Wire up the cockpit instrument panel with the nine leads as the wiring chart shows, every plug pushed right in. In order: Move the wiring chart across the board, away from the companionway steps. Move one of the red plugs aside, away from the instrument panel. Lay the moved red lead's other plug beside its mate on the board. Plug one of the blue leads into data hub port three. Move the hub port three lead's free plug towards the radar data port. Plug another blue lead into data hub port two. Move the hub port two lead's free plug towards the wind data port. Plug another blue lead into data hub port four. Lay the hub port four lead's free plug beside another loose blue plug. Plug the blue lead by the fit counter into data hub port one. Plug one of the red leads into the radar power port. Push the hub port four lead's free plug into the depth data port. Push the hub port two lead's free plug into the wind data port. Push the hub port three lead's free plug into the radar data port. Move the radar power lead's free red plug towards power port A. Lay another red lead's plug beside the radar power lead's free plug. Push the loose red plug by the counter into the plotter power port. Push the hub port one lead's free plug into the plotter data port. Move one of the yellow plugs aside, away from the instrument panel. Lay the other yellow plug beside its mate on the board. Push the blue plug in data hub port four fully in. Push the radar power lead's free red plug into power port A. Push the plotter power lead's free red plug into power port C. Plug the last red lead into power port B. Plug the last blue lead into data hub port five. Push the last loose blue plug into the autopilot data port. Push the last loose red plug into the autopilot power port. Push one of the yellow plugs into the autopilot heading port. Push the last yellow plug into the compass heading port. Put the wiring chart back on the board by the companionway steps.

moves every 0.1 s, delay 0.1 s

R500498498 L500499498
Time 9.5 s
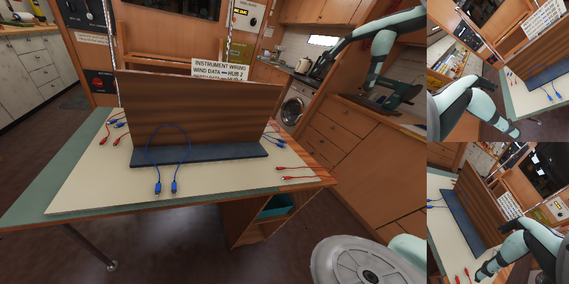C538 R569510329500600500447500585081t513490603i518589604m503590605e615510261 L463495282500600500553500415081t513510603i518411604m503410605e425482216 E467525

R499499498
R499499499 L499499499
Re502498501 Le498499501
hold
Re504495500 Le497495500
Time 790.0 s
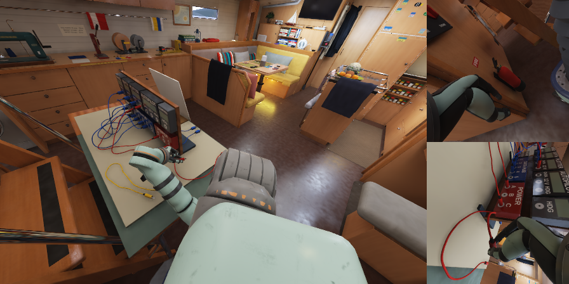C542 R472620353563574522467500595002t511528604i514548606m506538553e505629293 L452719156500600500589500453013t513478605i513443605m505463562e505613128 E428540

R463489492500495500500t502509497i501491497
R463489495500493500500t501507498i500494498m500500501e475492506
R463489497500493500500i501493498e476492508
R465491501500492501500t501508498i501491497e479491510
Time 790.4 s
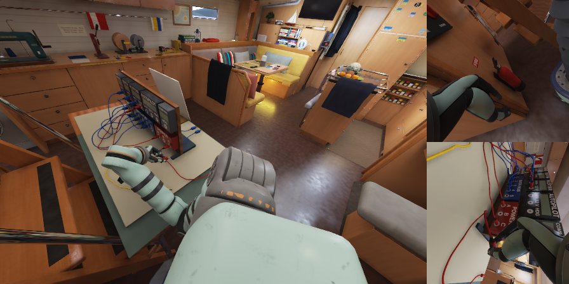C542 R455616350562574527460500592003t511528604i513549606m506538553e492626293 L452719156500600500588500453013t513479605i513443605m505463562e505613128 E428540

R467494507500491501500t501510497i501490496e485492514
R470498514500489501500t502511497i502489496
R473503521500487501500t502512496i502488496m500500499
R476506526500486501500t502514496i502487496
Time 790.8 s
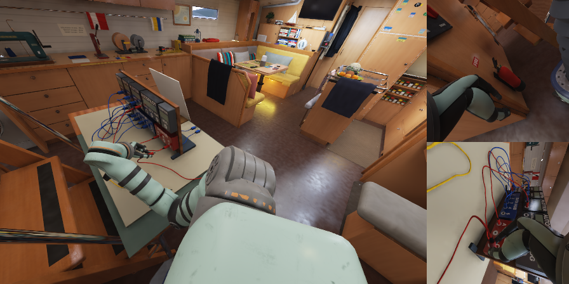C542 R442614353558574534450500586002t511528604i513548606m506538554e485622299 L452719156500600500588500453013t513479605i513443605m505463562e505613128 E428540

R480508528500487501500i502487495
R486510529499488501500t502513496
R492512528499490501500
R499513525500494501500
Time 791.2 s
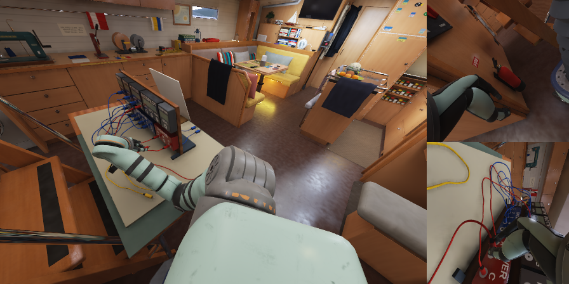C542 R432619366550574544433501574002t511528604i514548606m506538553e487619311 L452719155500600500588500453013t513479605i513443605m505463562e505613128 E428540

R505514523500497501500
R509513521500498501500
R511510519
R511506516t502511496i501489496
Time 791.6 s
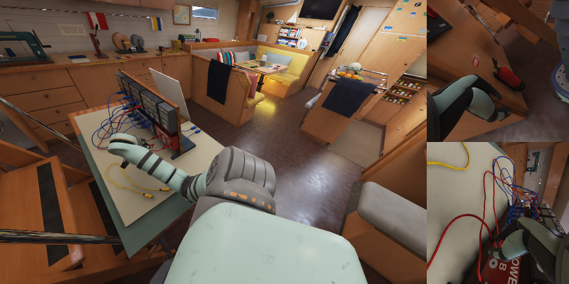C542 R433625376548574547430500572002t511528604i514548606m506538553e492619318 L452719155500600500588500453013t513479605i513443605m505463562e505613128 E428540

R510503512t502507498i501493498
R508501509t502506498i501494498m500500501
R506499506m500500502
Rt501507498
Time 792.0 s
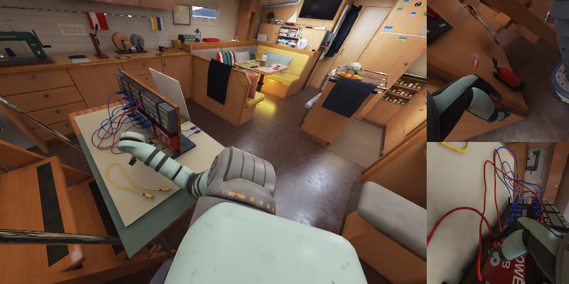C542 R437627381548575547430500571003t512528604i514549606m506538553e497619321 L452719155500600500588500453013t513479605i513443605m505463562e505613128 E428540

hold
hold
R501499500
hold
R501498500
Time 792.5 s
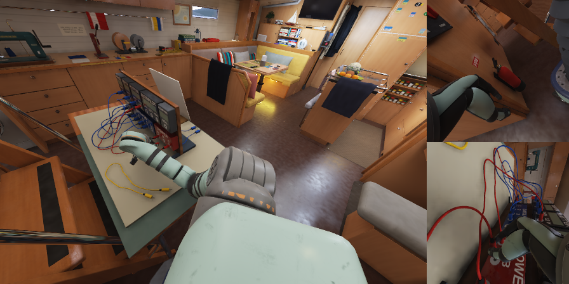C542 R438627382547575547430500571003t511528604i514549606m506538555e498619322 L452719155500600500588500453013t513479605i513443605m505463562e505613128 E428540

hold
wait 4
R502498500
hold
hold
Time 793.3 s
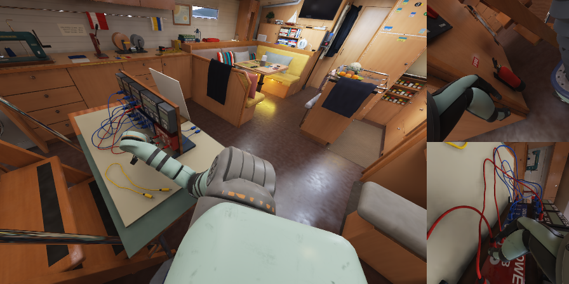C542 R438627382547575547430500571003t511528604i514549606m506538555e498619322 L452719155500600500588500453013t513479605i513443605m505463562e505613128 E428540

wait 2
R502499502t501509498i501492498
R505499504501500500500i501491497
R507498506501501499500m500500499
R507498507
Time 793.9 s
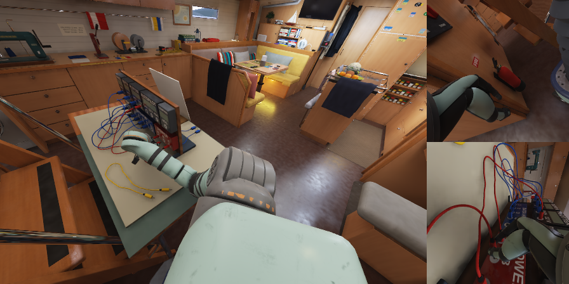C542 R439627383548574547430499572003t511528605i513549606m506538555e499619322 L452719155500600500588500453013t513479605i513443605m505463562e505613128 E428540

R506498506
R506499505
R505499504
R504498503
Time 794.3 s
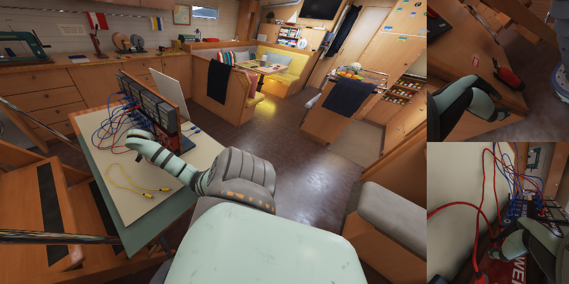C542 R442627386549574547431500572003t511527605i513548606m506538554e500618323 L452719155500600500588500453013t513479605i513443605m505463562e505613128 E428540

Rt502512496i502490496m500500499
Rt502514496i502489496
Rt501516495i502487495
Rt501517494i502485494
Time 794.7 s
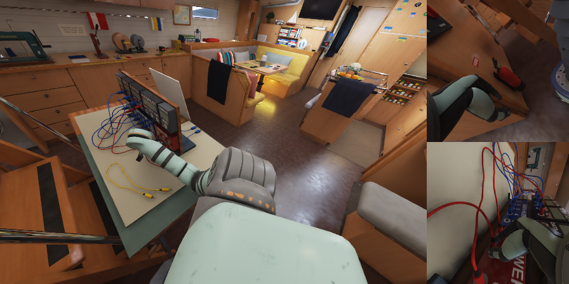C542 R442626386549574547431500572002t512528605i514548605m506538553e501618324 L452719155500600500588500453013t513478605i513443605m505463562e505613128 E428540

Rt502518493i503483493
Rt503519493
hold
hold
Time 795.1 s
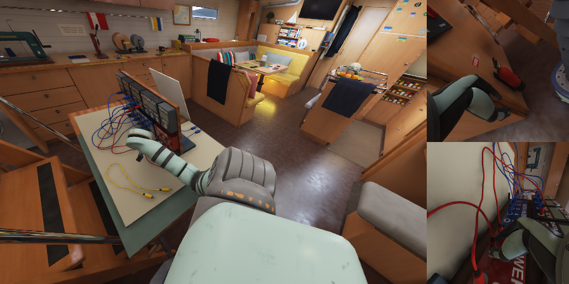C542 R442626386549574547431500572002t511529604i515548606m506538553e501618324 L452719156500600500588500453013t513478605i513443605m505463562e505613128 E428540

hold
R501500501t504527487i503474486
R502501501t506536479i505465477
Rt506537478i506465476
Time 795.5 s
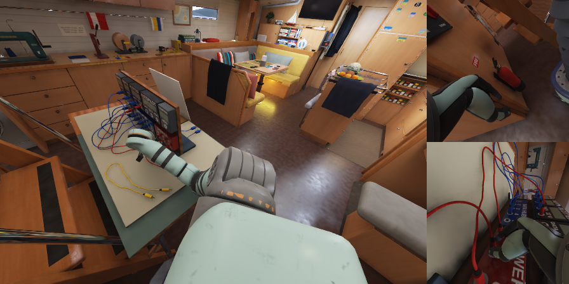C542 R442627386549574547431500572001t511529604i515548606m506538553e501618324 L452719156500600500588500453013t513479605i513443605m505463562e505613128 E428540

R502500502
R503500503
R505500504t508536479
R506500505
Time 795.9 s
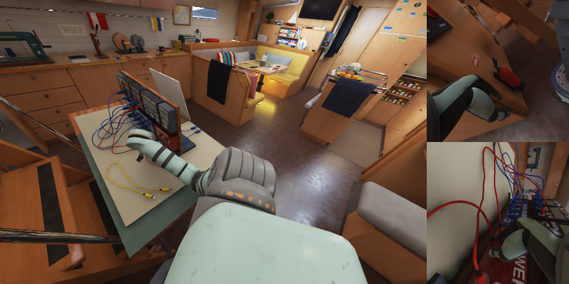C542 R442627387549574547431500572000t510530604i514548605m506538553e501618324 L452719156500600500588500453013t513479605i513443605m505463562e505613129 E428540

R506500505
hold
hold
hold
hold
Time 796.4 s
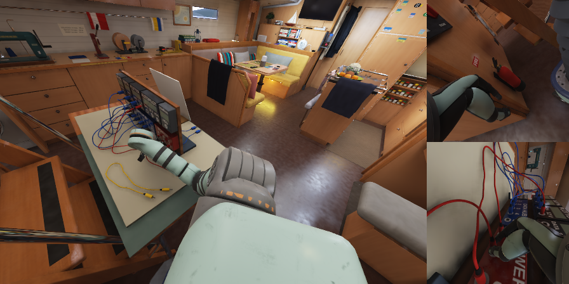C542 R443627387548574547430500572000t511530604i514548605m506538553e502618324 L452720156500600500588500453013t513479605i513443605m505463562e505613129 E428540

hold
R506500506
R508500507
R509500507
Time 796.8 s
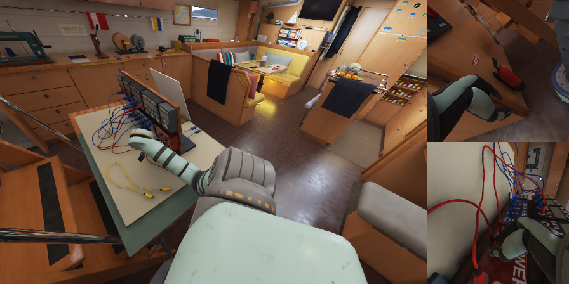C542 R443627387548574547430500572000t512530604i514548605m506538553e502618325 L452719156500600500589500453013t513479605i513443605m505463562e505613129 E428540

R509501508
R507501506
hold
hold
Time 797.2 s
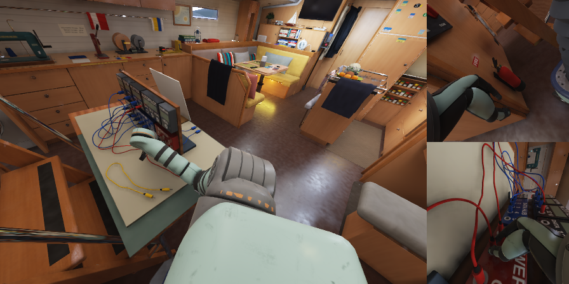C541 R444627388548574547430500572000t512530604i514548605m506538553e503618325 L452720156500600500589500453013t513479605i513443605m505463562e505613129 E428540

hold
R505501503
R503501501
hold
R503500502
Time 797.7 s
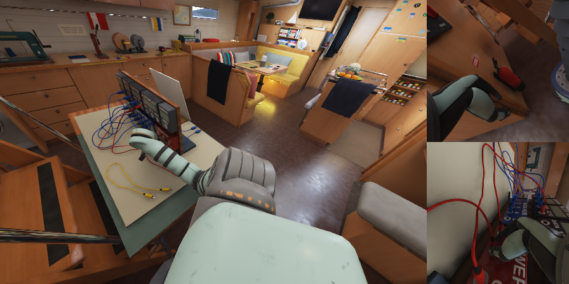C542 R444627388548574547430500572000t511530604i514548605m506538553e503618325 L452719156500600500589500453013t513479605i513443605m505463562e505613129 E428540

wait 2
R503499501t503520492i503480491
R501498500500500500500t501500500i500499500
R499494498t500499500i500501500
R497489495i500499500
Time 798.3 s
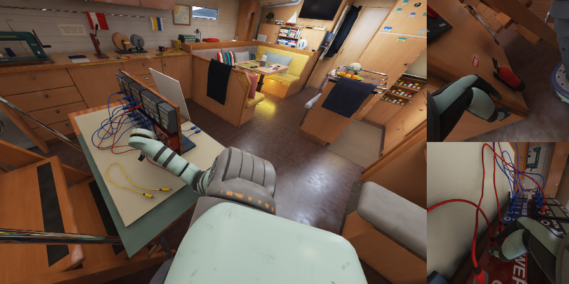C542 R443627387548574547430500572002t511529604i514549606m506538553e502618324 L452719155500600500588500453013t513479605i513443605m505463562e505613128 E428540

R492482490i500499499e489498499
R486477484t500499500i500501500
R479474478500499500500t500493500i499507500m500498503
R474474473t501492500i499508500m500499506
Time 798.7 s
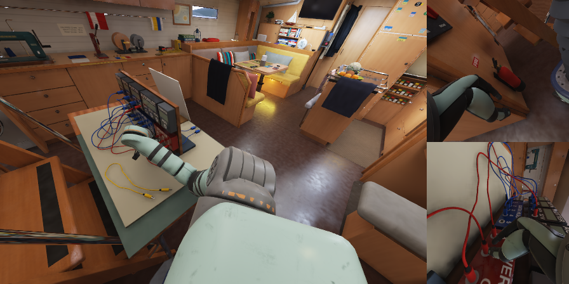C542 R440621384548574547430500572002t511529604i514548605m506538553e496618323 L452719155500600500588500453013t513479605i513443605m505463562e505613128 E428540

R473473471500499500500t501494500m500500505
R474474471m500500503
R479479477500499500500m500500502
R486485484
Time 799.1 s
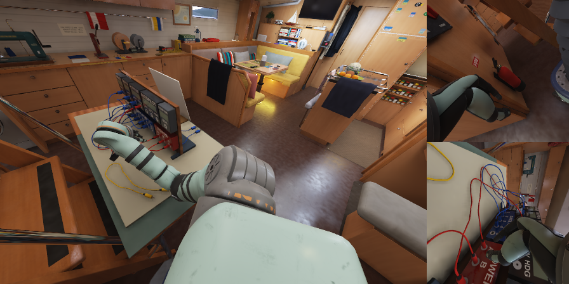C542 R428609371547574548429500571012t512522604i513556605m506537558e482615316 L452719155500600500588500453013t513479605i513443605m505463562e505613128 E428540

R494491492m500500502
hold
R501499500m499500502
hold
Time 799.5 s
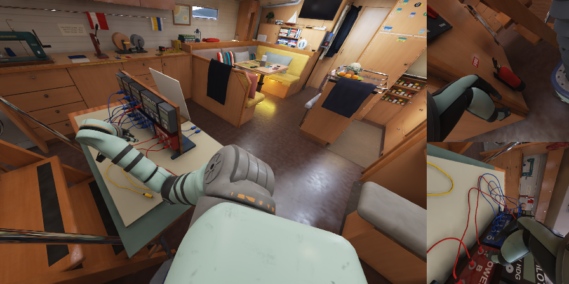C542 R424605367547574548429500570013t512521604i513557605m506536560e477613314 L452719155500600500589500453013t513479605i513443605m505463562e505613128 E428540

Rm500500502
hold
R504499498499501500500
R509500494499504500500
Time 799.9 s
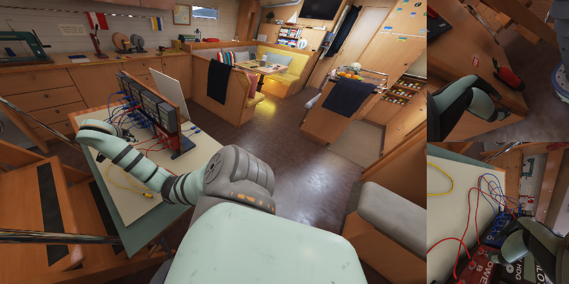C542 R424605367547574548429500570013t512521604i513557605m505536562e477613313 L452719155500600500588500453013t513478605i513443605m505463562e505613128 E428540

R517502487500508500500
R525503480500512500500e505510480
R532504476500515500500
R536506474500517500500
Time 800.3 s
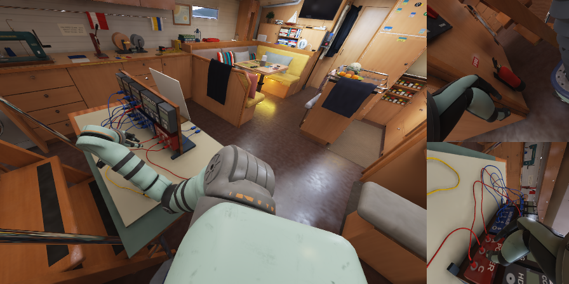C542 R431607361552575542437500577013t512521604i513557605m506536562e479616307 L452719155500600500588500453013t513478605i513443605m505463562e505613128 E428540

R539508477500517499500
R541510484500515499500
R544512492500512499500
R548514500500510499500e531514492
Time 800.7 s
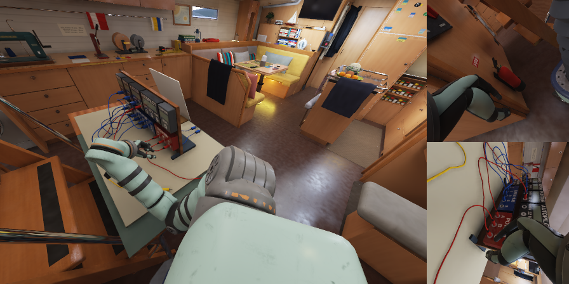C542 R450612351560575528458500591013t512521604i513557605m506536562e484622295 L452719156500600500588500453013t513479605i513443605m505463562e505613129 E428540

R549515506500508499500
R549514510500506499500
R546511516500502500500
R541508524500498500500
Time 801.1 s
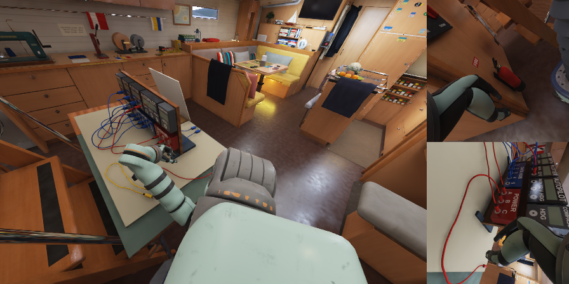C542 R471618353563575522467500594013t512521604i513557605m506536562e499628292 L452719155500600500588500453013t513479605i513443605m505463562e505613128 E428540

R537505532500494499500e541502522
R535502537500492500500e544498527
R534501540500490500500e546494527
R533500540500489500500e548490526
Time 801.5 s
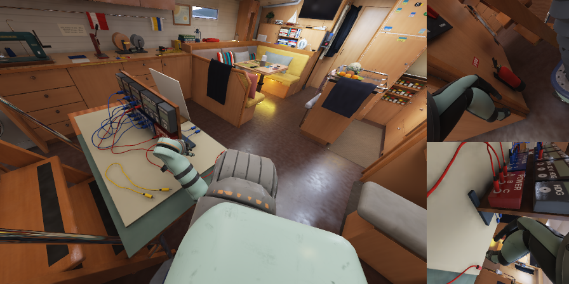C542 R487621368561574528458500591013t512521604i513557605m506536562e517629301 L452719155500600500588500453013t513479605i513443605m505463562e504613128 E428540

R529500541500490500500e545487527
R522500543500491500500e538483528
R513500546500492500500
R504500549501493501500
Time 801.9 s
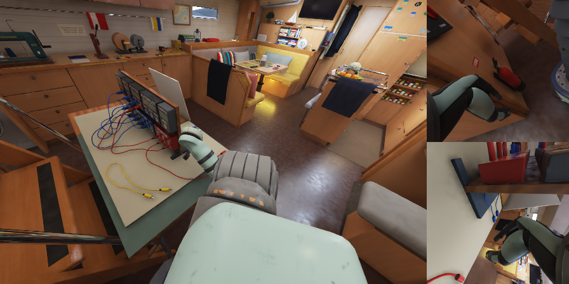C542 R498621387557574536446501584013t512521604i513557605m506536562e535623313 L451719155500600500588500453013t513478605i513443605m505463562e504613128 E428540

R498500551501493501500
R496500551500493500500
R493501550500494500500
R491503549501494501500
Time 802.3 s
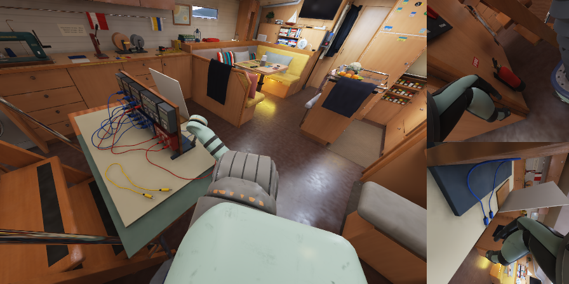C542 R497622410553574541438501578013t512521604i513557605m506536562e540614327 L451719155500600500588500453013t513479605i513443605m505463562e504613128 E428540

R487507546501495501500
R481513540
R479518532
R481521523
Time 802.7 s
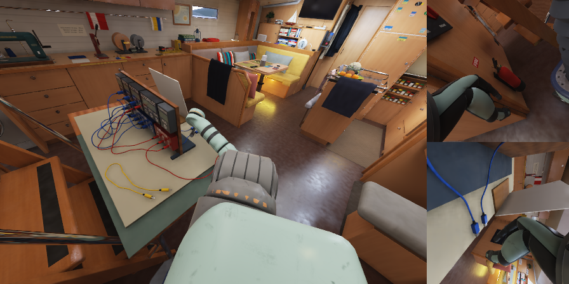C542 R491627429551574543434501576013t512521604i513557605m506536562e534606339 L451719155500600500588500453013t513479605i513443605m505463562e504613128 E428540

R487520513
R493515505
R497508500
R499502499
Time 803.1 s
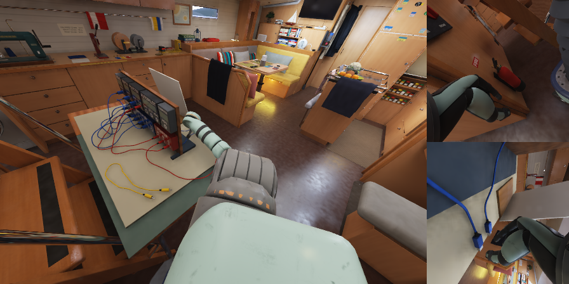C542 R487635434551574544434500575013t512521604i513557605m506536562e527604342 L452719155500600500588500453013t513479605i513443605m505463562e504613128 E428540

R500499499500499500500
hold
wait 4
R499498499
hold
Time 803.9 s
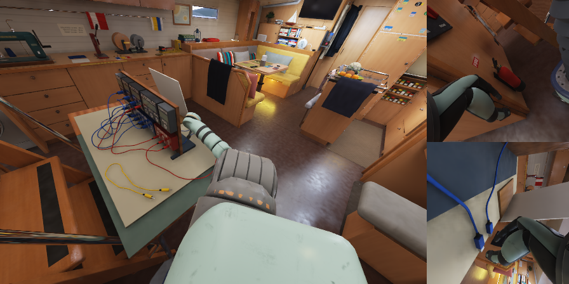C542 R486635434550574544434500575013t512521604i513557605m506536562e527605342 L452719155500600500588500453013t513479605i513443605m505463562e504613128 E428540

hold
hold
R500504499
R499510499
R499513499500501500500
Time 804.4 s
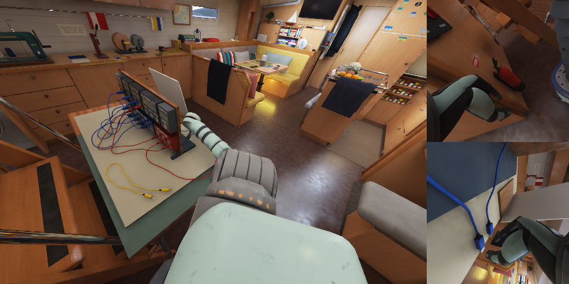C542 R486636434550574544434500575013t512521604i513557605m506536562e526605342 L452719155500600500588500453013t513479605i513443605m505463562e504613128 E428540

R499513499
R499511499
R500507499
R500502499
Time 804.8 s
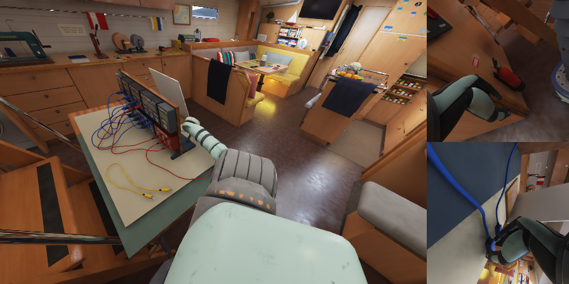C542 R486642434551574544434500575013t512521604i513557605m506536562e525606341 L452719155500600500588500453013t513479605i513443605m505463562e504613128 E428540

hold
hold
Rt500502500i500497500
Rt500504500i500495500
Ri500494500
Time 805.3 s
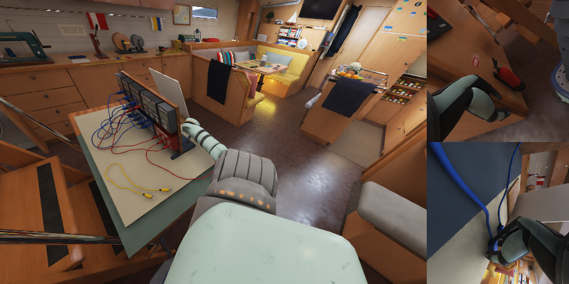C542 R486643434550574544434500575012t512522604i513557605m506536562e525606341 L452719155500600500588500453013t513479605i513443605m505463562e504613128 E428540

Rt501504500i501493499
Rt500503500i501492499
Rt500503500i501492499
Rt500503500
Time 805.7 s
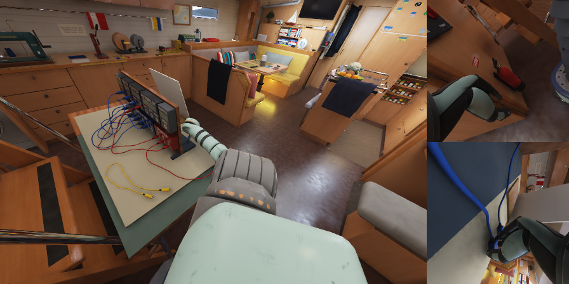C542 R486643434550574544434500575007t513526604i513553606m506536562e525606341 L452719155500600500588500453013t513479605i513443605m505463562e504613128 E428540

R501500499t500502499
Rt501508498i502489496m500500498
Rt501514495i503483493m500500497
Rt501514495i503482493
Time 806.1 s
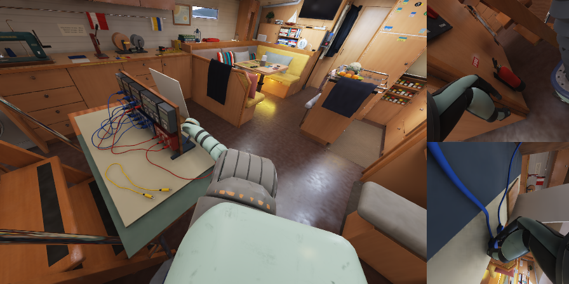C542 R486643434550574544434500575005t513527604i513552606m506536562e525606341 L452719155500600500588500453013t513478605i513443605m505463562e504613128 E428540

Rt501515495i503482493m500500497
Rm500500497
hold
Rt502514495m500500497
R501499499
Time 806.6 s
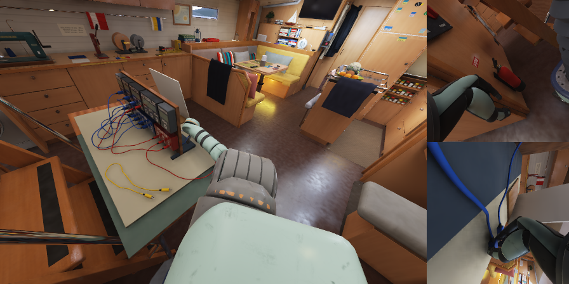C542 R486643434550574544434500575003t512528604i513551606m506536557e525606341 L452719155500600500588500453013t513479605i513443605m505463562e504613128 E428540

R501497499
R501493500m500500498
R500487500t501512496i502485495m500500498
R500483499t501507498i502490497
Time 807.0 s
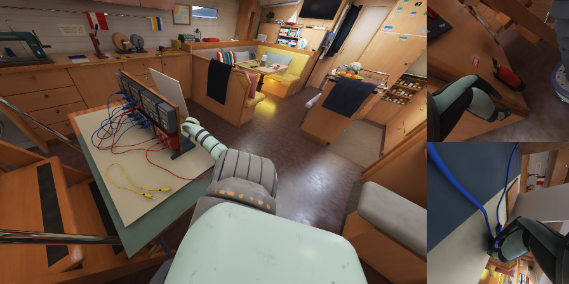C542 R486642434550574544434500575003t513527604i513550605m506536555e525606341 L452719155500600500588500453013t513479605i513443605m505463562e504613128 E428540

R500483499t500506499i501492498m500501499
R500485499
R500491499
Rt501508498
